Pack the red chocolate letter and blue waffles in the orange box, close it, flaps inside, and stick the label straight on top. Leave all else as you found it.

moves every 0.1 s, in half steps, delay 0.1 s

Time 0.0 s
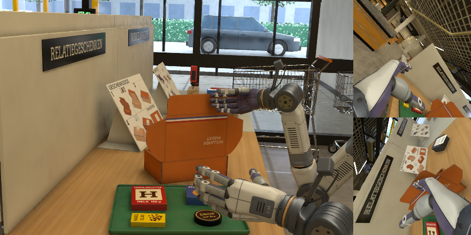C512 R534553604400496494493532595096t515488623i521606624m504606625r487607622l472604602e612624588 L527569468468492595594510532096t515512623i521394624m504394625r487393622l472396602e622632405

hold
R500496500 L500496500
R500486500e500486500 L500486500e500486500
R500472500e503470499 L500470500e502470501
R500456500e500458500 L500456500e500458500
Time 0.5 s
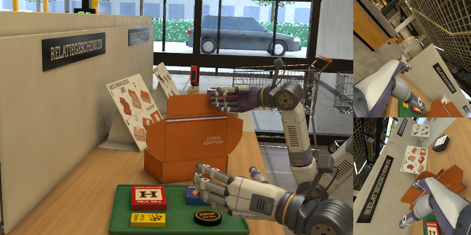C512 R534551604400496494493532595096t515488623i521606624m504606625r487607622l472604602e612623588 L527567468468492595594510532096t515512623i521394624m504394625r487393622l472396602e622631405

R502446501e492450502 L500448500e493454501
R500448500e492450502 L500448500e493456501
R500450500e495452502 L500450500e495456502
R500456500e498456499 L500456500e500456500
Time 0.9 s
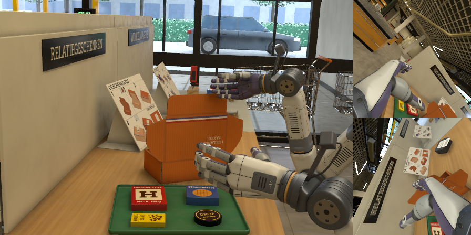C512 R534540604400496494493532595096t515488623i521606624m504606625r487607622l472604602e611614588 L527557468468492595594510532096t515512623i521394624m504394625r487393622l472396602e620622405

R500458500e500458500 L500458500e501456498
R500460500e503458499 L500458500e503458499
R500458500e500458500 L500458500e502458501
R500456500e500456500 L500458500e502458501
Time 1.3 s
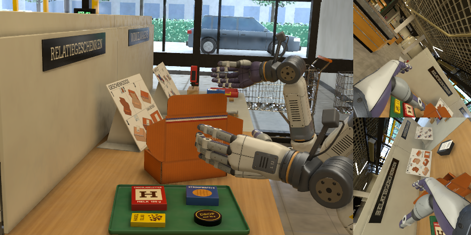C512 R534531604400496494493532595096t515488623i521606624m504606625r487607622l472604602e611604588 L527548468468492595594510532096t515512623i521394624m504394625r487393622l472396602e620613405

R500456500e500456500 L500458500e502456501
R500458500e503458499 L500458500e503456499
R500466500e508462498 L500464500e507458499
R500476500e514472496 L500476500e511464497
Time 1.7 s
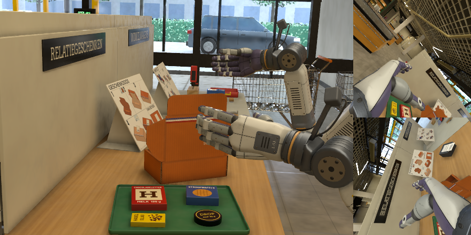C512 R534522604400496494493532595096t515488623i521606624m504606625r487607622l472604602e611595588 L527539468468492595594510532096t515512623i521394624m504394625r487393622l472396602e621604405

hold
hold
hold
hold
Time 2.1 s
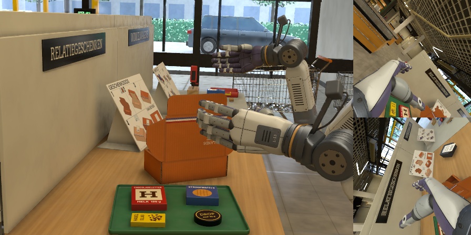C512 R534520604400496494493532595096t515488623i521606624m504606625r487607622l472604602e613592587 L528537468468492595594510532096t515512623i521394624m504394625r487393622l472396602e622599405

hold
hold
B500497499
B500489497
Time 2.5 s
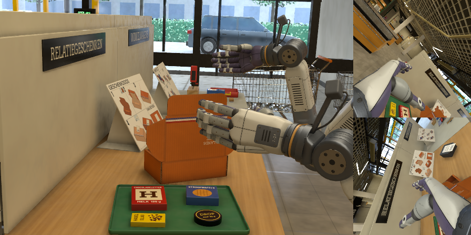C512 R534520604400496494493532595096t515488623i521606624m504606625r487607622l472604602e612592588 L527537468468492595594510532096t515512623i521394624m504394625r487393622l472396602e622599405

B500479495
B500469493
B501460490
B501451488
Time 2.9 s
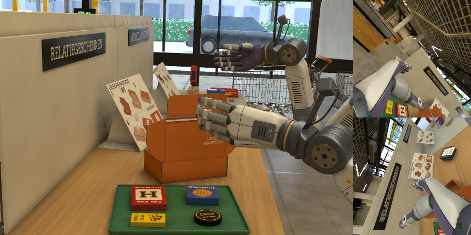C512 R537520615400496496495532595096t515488623i521606624m504606625r487607622l472604602e614592596 L528537480470492595595510531096t515512623i521394624m504394625r487393622l472396602e622599413

B501445486
B502439485
B503435484
B504432484
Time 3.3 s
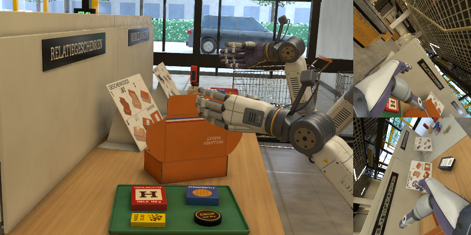C512 R544520645400496500499532595096t515488623i521606624m504606625r487607622l472604602e621592621 L530537510474492596596510527096t515512623i521394624m504394625r487393622l472396602e620599438

B505430483
B505431483
B506433483
B507436484
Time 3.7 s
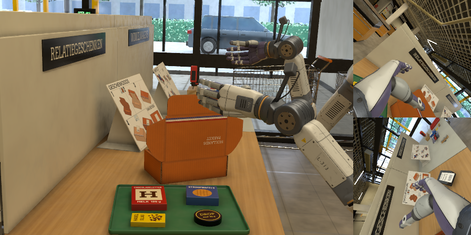C512 R554520681400496505503532595096t515488623i521606624m504606625r487607622l472604602e629592652 L532537547479493598597510522096t515512623i521394624m504394625r487393622l472396602e619599469

B507442485
L499500497 B507447487
B507454488
B506462490
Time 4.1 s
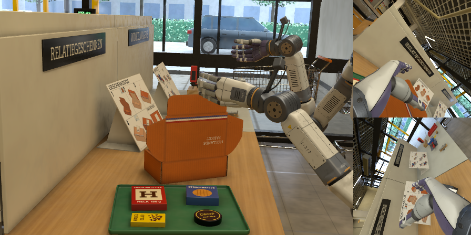C512 R561520710400496509507532595096t515488623i521606624m504606625r487607622l472604602e636592680 L534537577483493598598510517096t515512623i521394624m504394625r487393622l472396602e618599497

B504471493
B503481496
B502491498
hold
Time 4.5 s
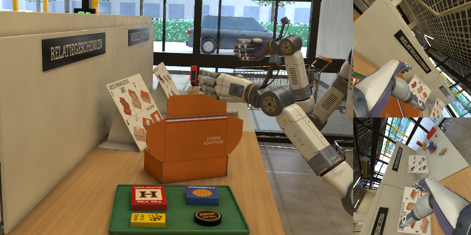C512 R565520724401496511509532594096t515488623i521606624m504606625r487607622l472604602e639592693 L536537591485493599598510516096t515512623i521394624m504394625r487393622l472396602e618599512

hold
hold
hold
hold
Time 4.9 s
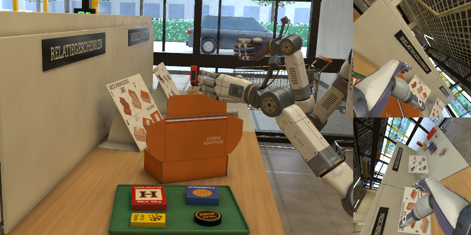C512 R565520723401496511509532594096t515488623i521606624m504606625r487607622l472604602e640592694 L535537590485492599598510516096t515512623i521394624m504394625r487393622l472396602e617599512

hold
hold
hold
Lt500502500i500497499m500499500
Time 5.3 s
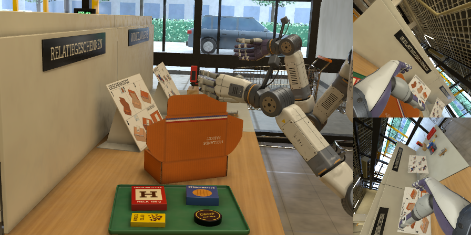C512 R565520723401496511509532594096t515488623i521606624m504606625r487607622l472604602e640592694 L535537591485492599598510516096t515512623i521394624m504394625r487393622l472396602e617599512

Lt500509496i500490495m500494497r500497499l500499499
Lt500516491i500483489m500487492r500492495l499494496
Lt503519487i500480485m500480486r500482488l498487490
Lt500515488m500486489r500481486l498484486
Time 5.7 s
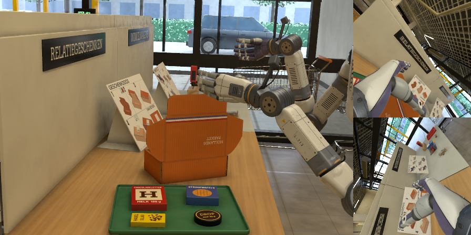C512 R565520724401496511509532594096t515488623i521606624m504606625r487607622l472604602e640592694 L535537591485492599598510516096t515524617i521382618m504384620r487387618l472393601e617599512

Lt500509492i500492492m500491492l498486486
Lt497504496i500497497m500495495r500493494l499491490
Lt499501498r500497497
hold
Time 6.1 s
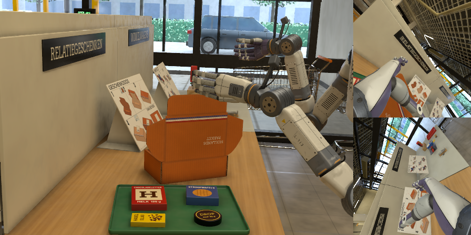C512 R565520723401496511509532594096t515488623i521606624m504606625r487607622l472604602e640592694 L535537591485492599598510516096t515536607i521371607m504372609r487371606l470379588e618599512

R498500499 Lm500499500l499497496
R493502496502496496500
R483504489504492493500
R472508481507488488500e488496498
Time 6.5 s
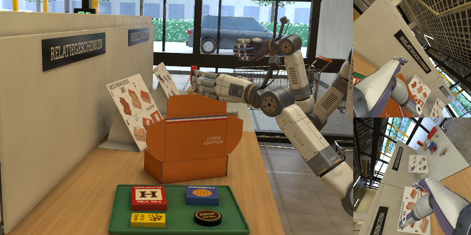C512 R564520723400498509508531595096t515488623i521606624m504606625r487607622l472604602e639592694 L535537591485492599598510516096t515536606i521371607m504369608r487369604l470377586e618599512

R460510472510482485500e480494494
R449514464512476482500e477492497
R443516454517470477500e475488500
R437518444520466475500e470486500
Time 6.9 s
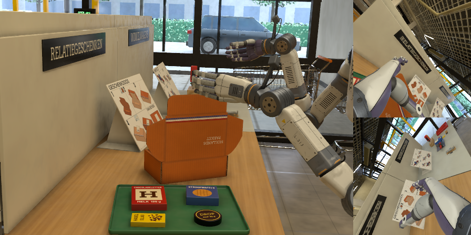C512 R555523716401509495498523597096t515488623i521606624m504606625r487607622l472604602e636591694 L535537591485492599598510516096t515536606i521371607m504369608r487369604l470377586e618599512

R433520435524460472500e467482498
R431522425528454472500e465480497
R431522413533450472500e461478497
R434524404537444472500e456474497
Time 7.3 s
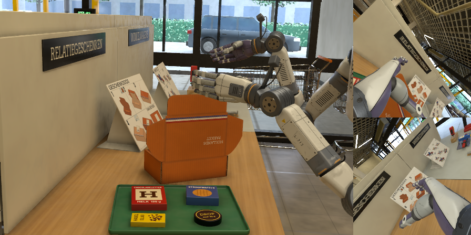C512 R542528701410532471472508596096t515488623i521606624m504606625r487607622l472604602e629587694 L535537591485492599598510516096t515536606i521371607m504369608r487369604l470377585e618599513

R437524396540438471500e454468498
R445524391543434475500e454466496
R450524385548430478500e453462495
R460524384551426482500e453460495
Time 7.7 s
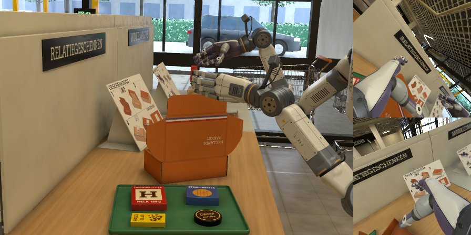C512 R530535678437559450433492574096t515488623i521606624m504606625r487607622l472604602e620581693 L535537591485492599598510516096t515536606i521371607m504369608r487369604l470376585e617599513

R469522384553422485500e453456495
R479522389550420491500e453454495
R487520393550416495500e454452493
R494520400549414497500e455448492
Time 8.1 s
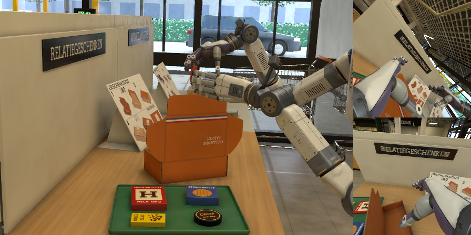C512 R525540655473583451404481521096t515488623i521606624m504606625r487607622l472604602e610572692 L535537591485492599598510516096t515536606i521371607m504369608r487369604l470376585e618599513

R500516407546414502500e457444491
R504514416543414505500e460442490
R506512429539416507500e463442489
R507510436536416510500e464440490
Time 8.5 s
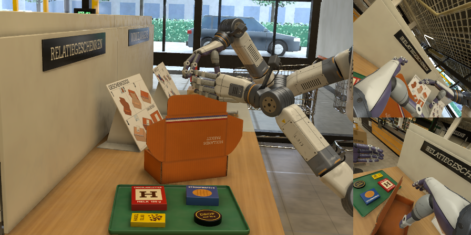C512 R526544637496596472411484456096t515488623i521606624m504606625r487607622l472604602e601561690 L535537591485492599598510516096t515536606i521371607m504369608r487369604l470376585e618599513

R507506445530420511500e467440489
R505502453525422513500e470438489
R505498462520426513500e476440490
R503494470515430515500e479442489
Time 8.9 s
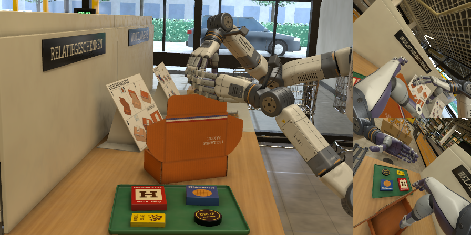C512 R527546627498600493451493413096t515488623i521606624m504606625r487607622l472604602e594548688 L535537591485492599598510516096t515536606i521371607m504369608r487369604l470376585e617599513

R500492475510436515500e482444488
R497490480508440515500e483444489
R495488484505444516500e486448488
R494484486501448514500e489448487
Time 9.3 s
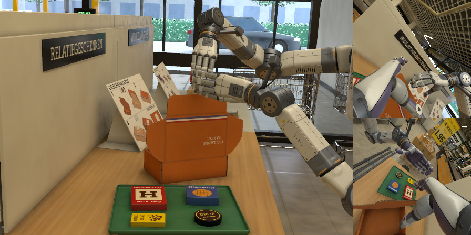C512 R527544622489599498496498400096t515488623i521606624m504606625r487607622l472604602e590536685 L535537591485492599598510516096t515536606i521371607m504369608r487369604l470376585e618599512

R492482489499454515500e490452488
R490482493499460515500e494456490
R489482494497466514500e495458493
R491480495497470514500e496460491
